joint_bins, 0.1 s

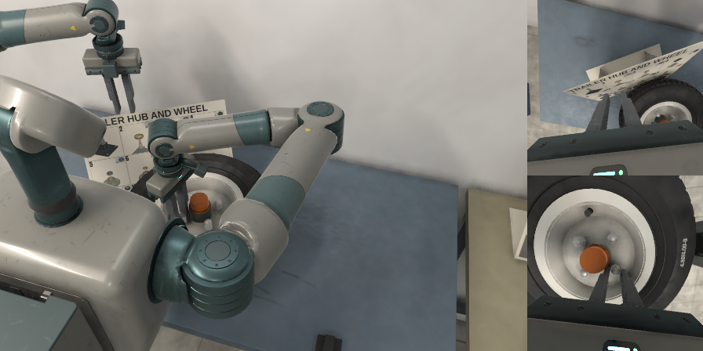R joints 87 14 -95 129 -96 88 39, 384 7 157, 0 0 -100, -97 24 0, 25. L joints 105 44 -91 110 -77 95 -94, 560 220 323, 0 0 -100, 34 -94 0, 27. Torso joints 746. Base. Camera -279 -412 1086, 67 20 -72, 29 -96 1

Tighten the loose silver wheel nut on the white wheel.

129 127 127 129 128 127 87 50 128 128 128 128 128 128 128 53 128 128 128 128
